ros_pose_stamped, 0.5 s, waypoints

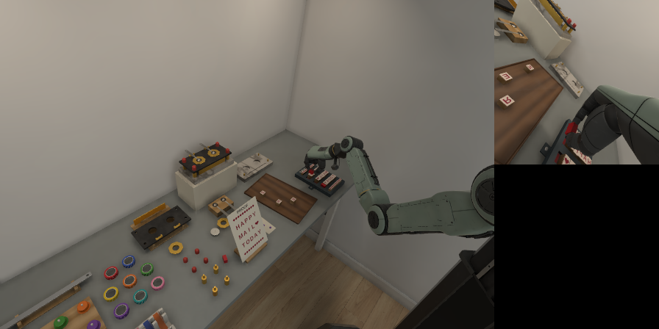R 269 -663 127, -4 -21 -98, 82 -56 9, 9, tips 20 36 149, 21 74 150, 8 54 76, -14 52 68. Base. Camera 572 367 931, 1 -79 -62, -100 -6 5
pose: {position: {x: 0.2689, y: -0.6632, z: 0.1269}, orientation: {x: 0.882, y: 0.460, z: -0.065, w: 0.084}}
gripper: {position: 0.0087}
thumb: {thumb_x: 0.0203, thumb_y: 0.0360, thumb_z: 0.1486}
index: {index_x: 0.0212, index_y: 0.0737, index_z: 0.1502}
middle: {middle_x: 0.0084, middle_y: 0.0539, middle_z: 0.0761}
ring: {ring_x: -0.0140, ring_y: 0.0516, ring_z: 0.0678}
base: {forward: 0.0000, left: 0.0000, turn_left: 0.000}

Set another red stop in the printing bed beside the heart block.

pose: {position: {x: 0.2256, y: -0.6880, z: 0.0669}, orientation: {x: 0.908, y: 0.404, z: -0.072, w: 0.091}}
gripper: {position: 0.0000}
thumb: {thumb_x: 0.0223, thumb_y: 0.0494, thumb_z: 0.1452}
index: {index_x: 0.0230, index_y: 0.0608, index_z: 0.1459}
middle: {middle_x: 0.0084, middle_y: 0.0531, middle_z: 0.0766}
ring: {ring_x: -0.0139, ring_y: 0.0508, ring_z: 0.0683}
